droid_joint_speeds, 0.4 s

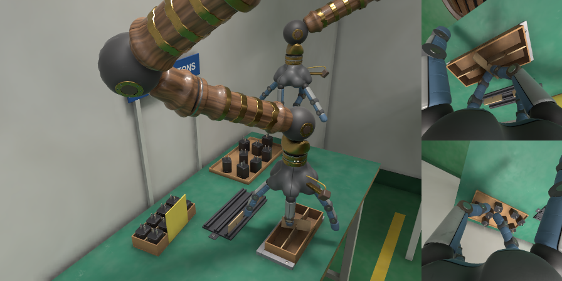R joints 49 80 -119 94 76 -62 -39, 656 -290 193, 0 0 -100, 0 100 0, 15, tips 0 -17 178, 146 0 157, 0 17 179, -146 0 157. L joints 29 61 -136 113 41 -67 52, 353 40 62, 0 0 -100, -59 81 0, 0, tips 0 9 178, 116 0 177, 0 -7 178, -115 0 177. Torso joints 600. Camera -131 642 682, 73 -52 -45, -60 -80 -4

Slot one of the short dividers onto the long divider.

[0.00, 0.00, 0.00, 0.00, 0.00, 0.00, 0.00, 0.92, 0.000, 0.000, 0.000, 0.000, 0.000, 0.000, 0.000, 0.000, 0.000, 0.000, 0.000, 0.000, -0.22, 0.10, -0.09, -0.11, 0.05, 0.21, -0.48, 1.00, 0.000, 0.000, 0.000, 0.000, 0.000, 0.000, 0.000, 0.000, 0.000, 0.000, 0.000, 0.000, 0.003]
